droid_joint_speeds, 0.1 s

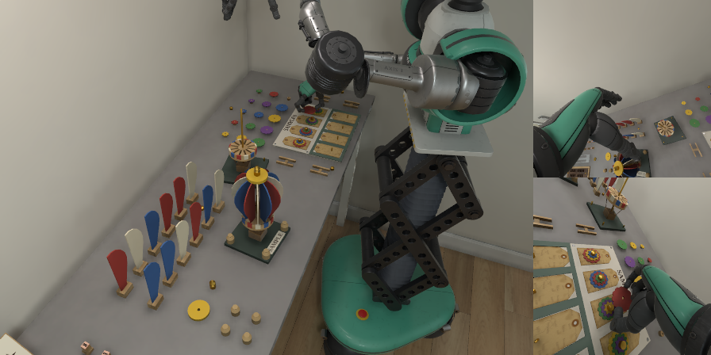R joints -25 28 15 112 54 -60 -37, 339 -327 58, -1 3 -100, 88 48 0, 26, tips 17 19 107, 16 74 108, 6 45 63, -10 42 56, -22 41 51. L joints 98 14 -61 87 59 -107 61, 499 -15 541, 0 0 -100, -100 0 0, 96, tips 15 12 123, 21 -106 124, 4 -106 125, -13 -107 122, -28 -104 102. Torso joints 372. Base. Camera 343 1046 975, 8 -73 -68, -99 -12 0

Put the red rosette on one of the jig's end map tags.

[-0.40, -0.31, -0.24, 0.56, -0.55, 0.11, 0.32, 0.89, 0.000, 0.000, 0.000, 0.000, 0.000, 0.000, 0.000, 0.000, 0.000, 0.000, 0.000, 0.000, 0.000, 0.000, 0.000, 0.02, -0.01, 0.01, -0.02, 0.01, -0.01, -0.01, 0.00, 0.000, 0.000, 0.000, 0.000, 0.000, 0.000, 0.000, 0.000, 0.000, 0.000, 0.000, 0.000, 0.000, 0.000, 0.000, -0.007, 0.000, 0.000, 0.00]
